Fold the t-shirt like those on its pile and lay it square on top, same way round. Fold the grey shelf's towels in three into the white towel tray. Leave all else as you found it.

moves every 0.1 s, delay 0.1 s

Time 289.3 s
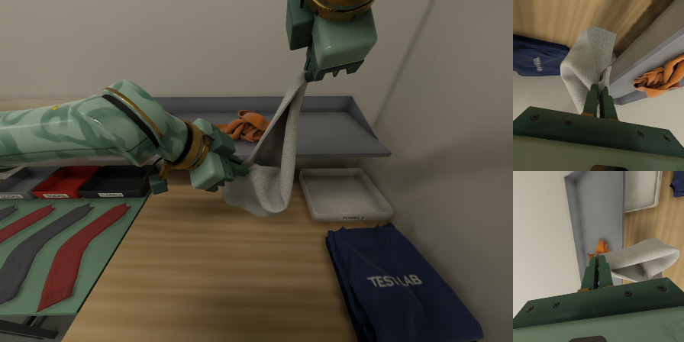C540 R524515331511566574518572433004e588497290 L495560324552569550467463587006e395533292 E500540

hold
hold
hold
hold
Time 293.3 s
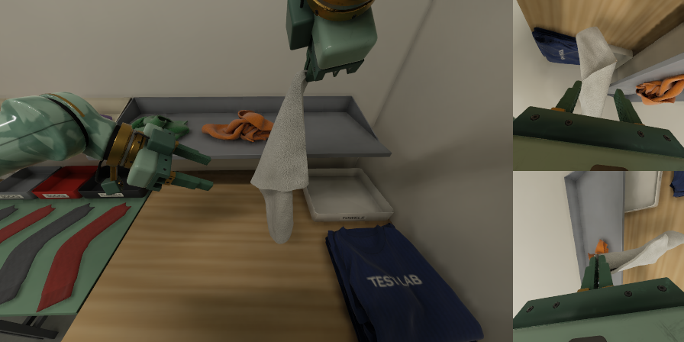C540 R524515331511566575518572433004e588497290 L477560320573562529476483596060e375543271 E500540

hold
hold
hold
hold
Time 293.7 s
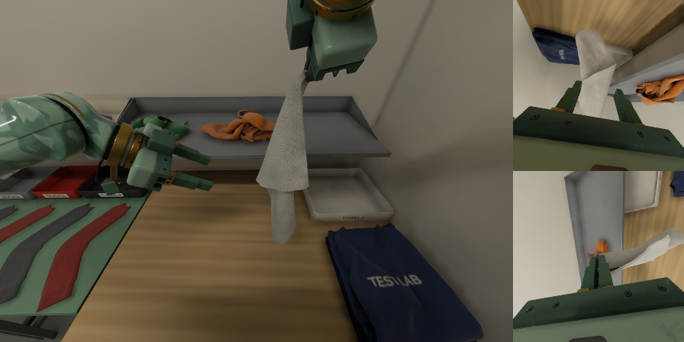C540 R524515331511566575518572433004e588497290 L477560320573562529476483596060e375543271 E500540

hold
hold
hold
hold
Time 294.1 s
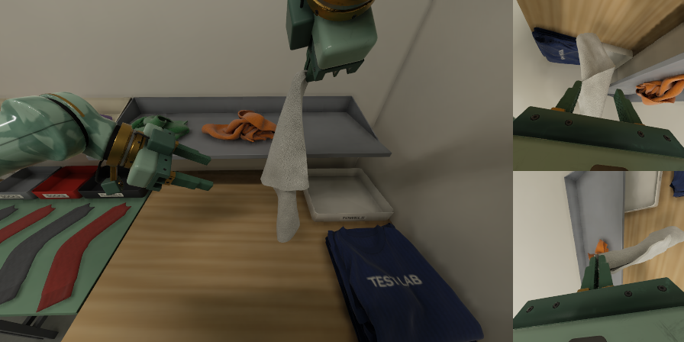C540 R524515331511566575518572433004e588497290 L477560320573562529476483596060e375543271 E500540

hold
hold
hold
hold
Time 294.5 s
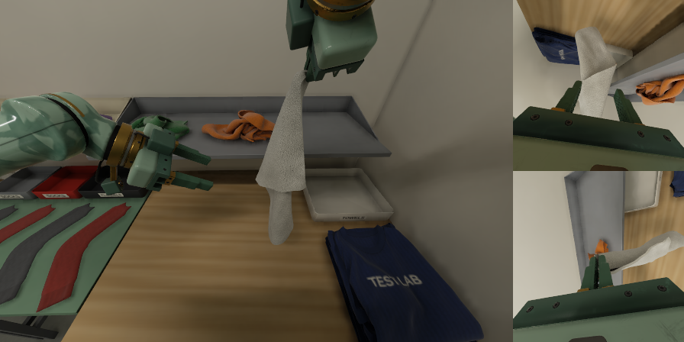C540 R524515331511566575518572433004e588497290 L477560320573562529476483596060e375543271 E500540

hold
hold
hold
hold
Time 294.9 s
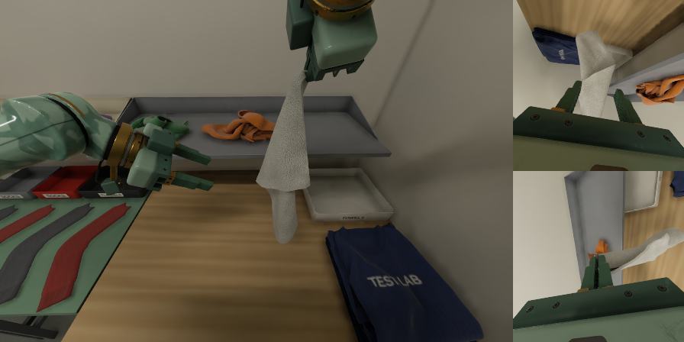C540 R524515331511566575518572433004e588497290 L477560320573562529476483596060e375543271 E500540

hold
hold
hold
hold
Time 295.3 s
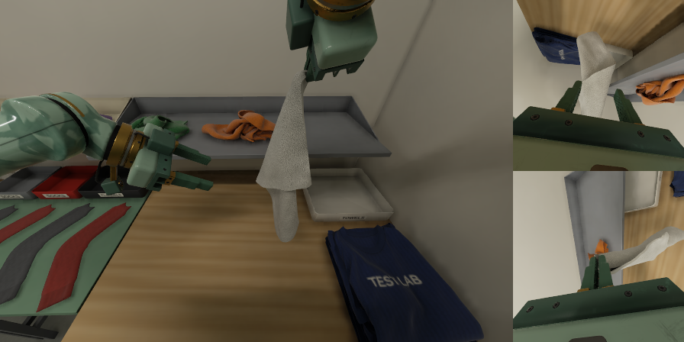C540 R524515331511566575518572433004e588497290 L477560320573562529476483596060e375543271 E500540

hold
hold
hold
hold
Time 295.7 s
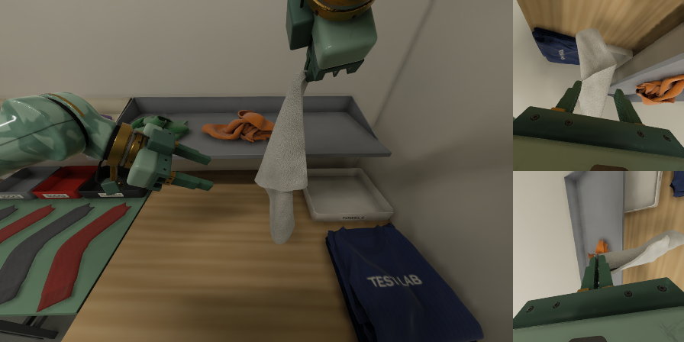C540 R524515331511566575518572433004e588497290 L477560320573562529476483596060e375543271 E500540

hold
hold
hold
hold
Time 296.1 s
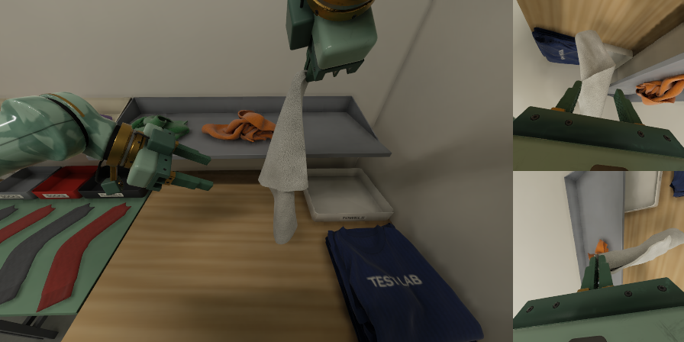C540 R524515331511566575518572433004e588497290 L477560320573562529476483596060e375543271 E500540

hold
hold
hold
hold
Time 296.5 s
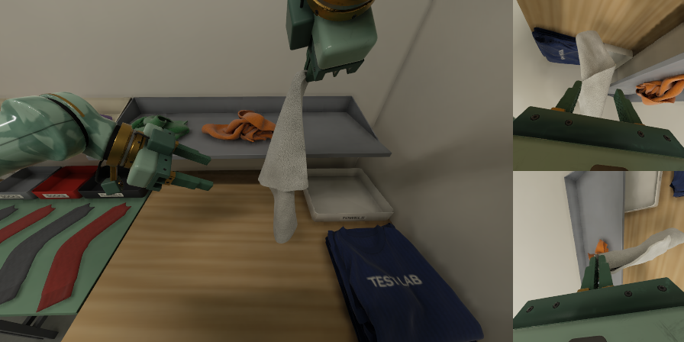C540 R524515331511566575518572433004e588497290 L477560320573562529476483596060e375543271 E500540

hold
hold
hold
hold
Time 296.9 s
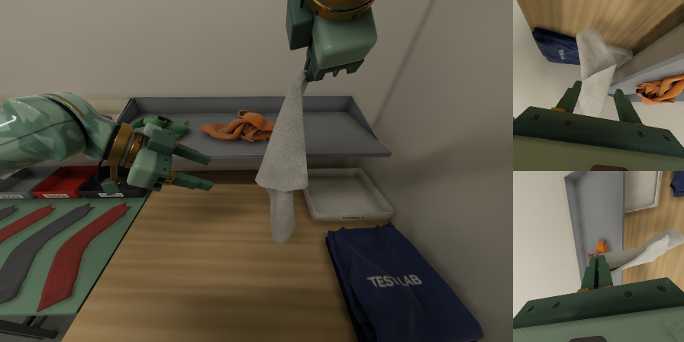C540 R524515331511566575518572433004e588497290 L477560320573562529476483596060e375543271 E500540

hold
hold
hold
hold
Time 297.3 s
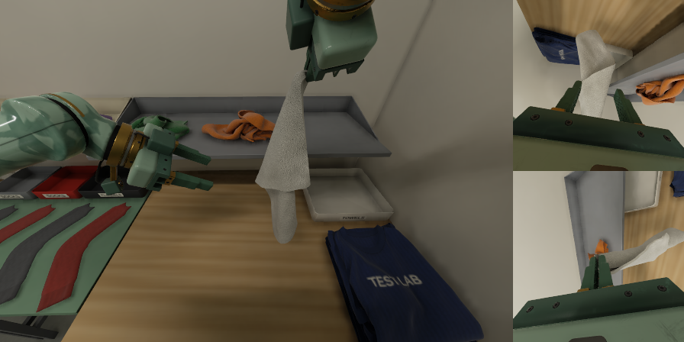C540 R524515331511566575518572433004e588497290 L477560320573562529476483596060e375543271 E500540

hold
hold
hold
hold
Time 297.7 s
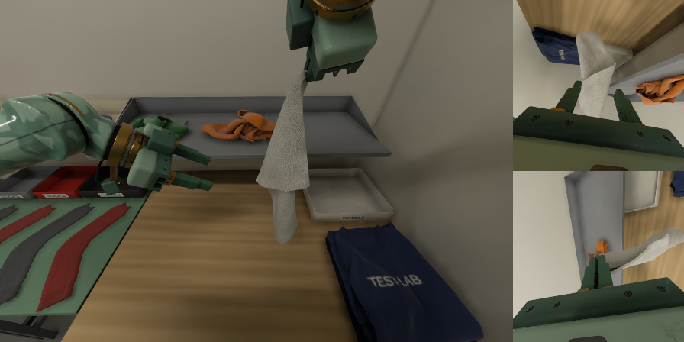C540 R524515331511566575518572433004e588497290 L477560320573562529476483596060e375543271 E500540

hold
hold
hold
hold
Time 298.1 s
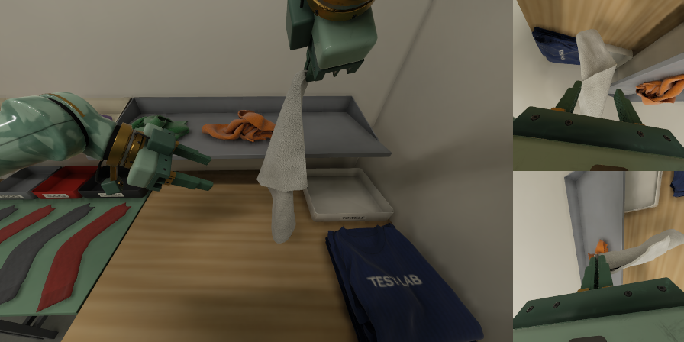C540 R524515331511566575518572433004e588497290 L477560320573562529476483596060e375543271 E500540

hold
hold
hold
hold
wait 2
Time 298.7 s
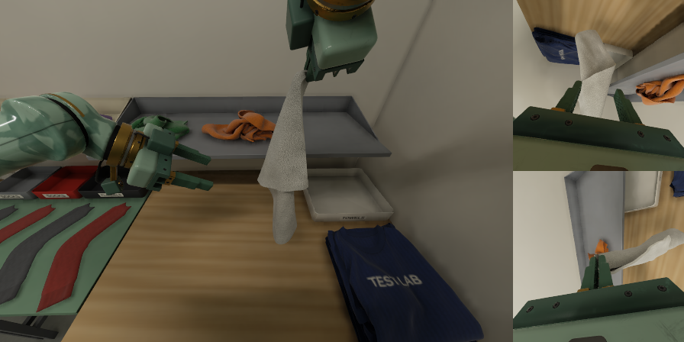C540 R524515331511566575518572433004e588497290 L477560320573562529476483596060e375543271 E500540

hold
hold
hold
hold
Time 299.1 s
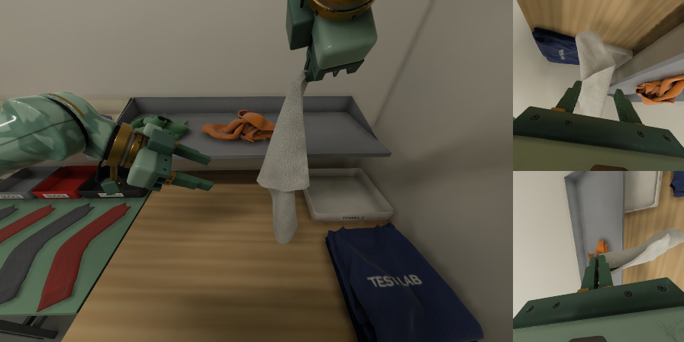C540 R524515331511566575518572433004e588497290 L477560320573562529476483596060e375543271 E500540

hold
hold
hold
L500500500500500500492
R500500500500503503500 L500500500500500499500
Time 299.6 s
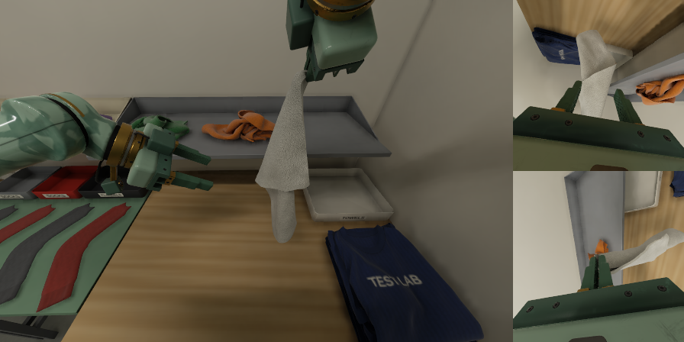C540 R524515331511566575518572433004e588497290 L477560320573562529476483596060e375543271 E500540

R501501500499506506500 L500501500499499499500
R501502501499509509500 L500502501499499499500
R501503501499510511500 L501502501498499499500
R501504501499511511500 L501502501498498498500
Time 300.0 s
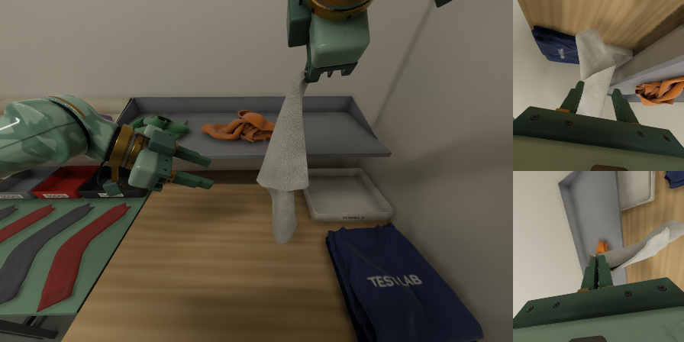C540 R525516332512568573504573431004e588497289 L477561321573562529475485596052e375544271 E500540

R502503501499511511500 L501502501498498498500
R501503501498511512500 L500502501499498498500
R501503501498511512500 L501502501499498498500
R501503501499512511500 L501503500498498498500
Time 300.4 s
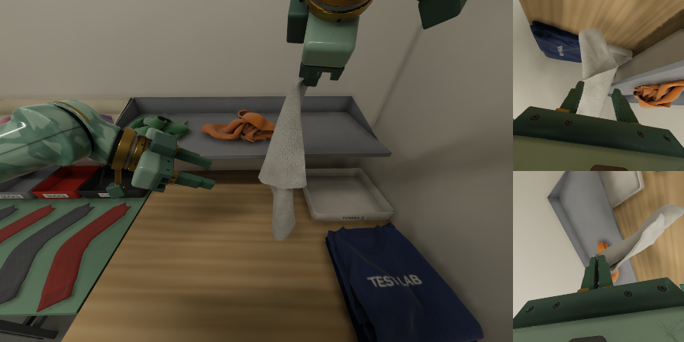C540 R525518333511572569481569431004e589495288 L477562321574560530471488595052e375545270 E500540

R501503501499512511500 L501503501
R500503501499511511500 L501503501499499499500
R501503501499511512500 L501503501498498498500
R501503501498511512500 L501503500498498498500
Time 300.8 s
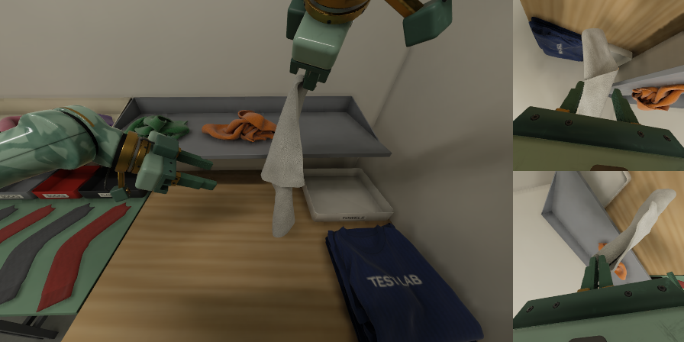C540 R525519333511575566458563435004e589494287 L478563322575559530469491595052e375546270 E500540

R501503501498511511500e501502501 L501503500499498498500
R500503502499511511500 L501503500499498499500
R500504502499511511500 L502503501498498499500
R501504501499511512500 L502503501498499498500
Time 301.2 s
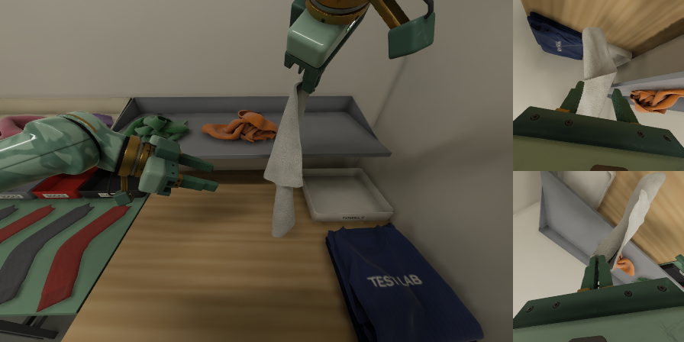C540 R525521334508578562438553442004e590495287 L478565322575558531466494594052e375547270 E500540

R501503501499512512500 L502504501498498498500
R500503501498511511500 L501503500499498498500
R499503501498511511500 L501503500499498498500
R500503501499511511500 L501503500498498499500
